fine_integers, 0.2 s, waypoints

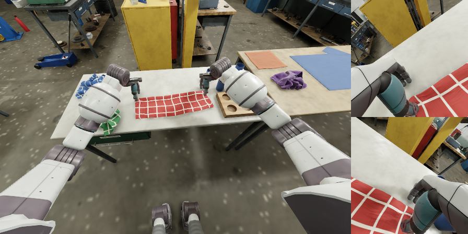R 799 -274 833, -14 -1 -99, 99 1 -14, 61, tips 21 17 153, 30 99 154, 6 99 154. L 791 214 833, -14 0 -99, -99 -2 14, 61, tips 21 -17 153, 30 -98 155, 6 -98 155. Base. Camera 179 -6 1444, 55 -5 -84, -9 -100 0
79905,-27353,83267,-21423,-21665,1548,6067,2127,1748,15317,2976,9854,15445,561,9855,15417,79058,21358,83251,21717,-21289,-1583,6053,2149,-1737,15337,2974,-9838,15463,568,-9824,15464,0,0,0

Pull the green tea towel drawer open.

79905,-27353,87267,-21454,-21715,1434,6132,2148,1686,15306,2990,9853,15456,552,9890,15457,79058,21358,87251,21761,-21334,-1501,6078,2145,-1712,15338,2970,-9882,15449,560,-9870,15503,3,-28,-1
